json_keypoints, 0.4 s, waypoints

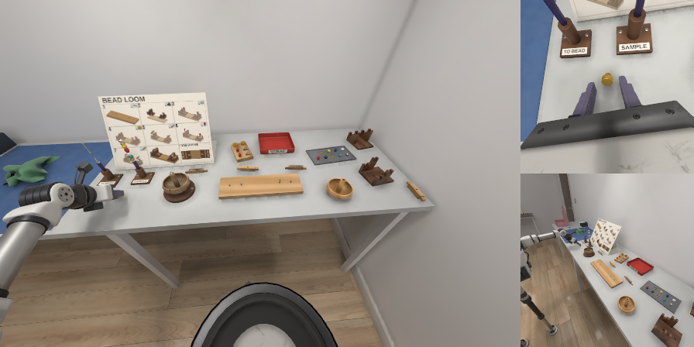R 624 554 35, 64 20 -74, 32 -95 1, 42. Camera 252 4 520, 72 4 -69, 5 -100 0
{"arm": {"points": [546.8, 529.3, 123.3, 614.1, 582.9, 34.2, 633.6, 524.3, 35.0]}}

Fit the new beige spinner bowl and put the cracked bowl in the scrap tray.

{"arm": {"points": [559.7, 547.0, 103.2, 637.0, 574.5, 14.5, 642.1, 546.2, 14.7]}}
